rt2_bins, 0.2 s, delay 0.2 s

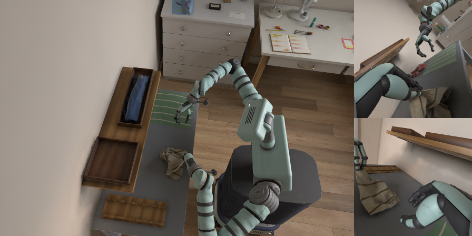R 532 -143 930, -7 51 -86, 90 41 16, 30, tips 13 18 105, 17 61 105, 3 60 105. L 496 68 930, 23 -40 -88, -53 71 -47, 0, tips 14 -35 105, 20 -40 105, 3 -38 106. Base. Camera 522 623 2111, 3 -55 -83, -99 -11 4

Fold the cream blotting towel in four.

0 124 123 131 140 136 120 160 128 128 128 128 128 128 128 128 128 135 124 150 133 135 140 255 128 128 128 128 128 128 128 128 128 128 128 128
